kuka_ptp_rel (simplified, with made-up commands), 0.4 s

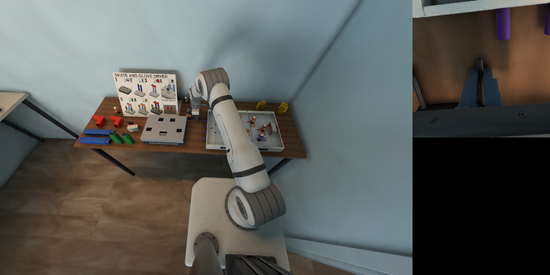R joints -23 65 74 0 41 114, 658 252 796, 0 0 -100, -100 1 0, 6. Torso joints 567. Base. Head 3 58. Camera -7 153 1584, 53 2 -85, 5 -100 0

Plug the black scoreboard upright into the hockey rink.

PTP_REL {A1 0.57, A2 -0.45, A3 0.95, A4 0.00, A5 -0.51, A6 -0.57}
GRIP(0.0)
